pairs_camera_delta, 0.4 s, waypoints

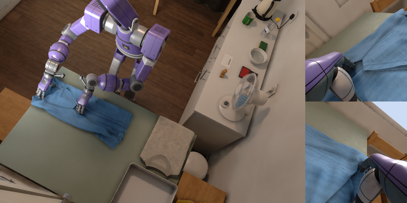R -706 -65 1678, -17 40 90, -56 71 -42, 96, tips 16 -10 123, 21 106 124, 4 106 125, -13 107 122. L -472 19 1685, -17 39 90, 43 -79 43, 96, tips 17 11 123, 21 -106 124, 4 -107 125, -13 -107 121. Base. Camera 2426, 16 -39 -91

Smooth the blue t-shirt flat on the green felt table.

R: position x=-1 y=+0 z=+3 rotation rx=+0.0 ry=-0.1 rz=+0.0 thumb thumb_x=-2 thumb_y=+2 thumb_z=+0 index index_x=+0 index_y=+0 index_z=+0 middle middle_x=+0 middle_y=-1 middle_z=+0 ring ring_x=+0 ring_y=+0 ring_z=+0 | L: position x=-1 y=+1 z=+3 rotation rx=-0.1 ry=+0.0 rz=-0.2 grip=-9 thumb thumb_x=+1 thumb_y=-4 thumb_z=+1 index index_x=+0 index_y=+0 index_z=+0 middle middle_x=+1 middle_y=+4 middle_z=+1 ring ring_x=+0 ring_y=+0 ring_z=+0 | base forward=+0 left=+0 turn_left=+0.0
